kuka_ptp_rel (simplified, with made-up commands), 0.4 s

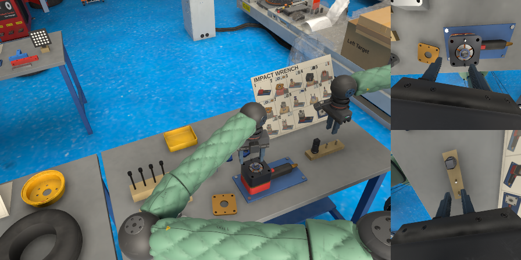R joints 78 60 -85 133 -99 90 -7, 564 -232 134, 0 0 -100, 98 -19 0, 24. L joints 78 51 -79 128 84 -96 49, 598 162 175, 0 0 -100, -45 -89 0, 63. Torso joints 661. Camera 3 675 1035, 66 -33 -67, -52 -85 -9

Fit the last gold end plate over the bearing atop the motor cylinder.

R: PTP_REL {A1 -0.02, A2 0.00, A3 -0.01, A4 -0.05, A5 0.00, A6 -0.03, A7 -0.05}
L: PTP_REL {A1 -3.45, A2 8.58, A3 -0.09, A4 0.72, A5 -2.55, A6 3.06, A7 -9.68}
L: GRIP(93.2)
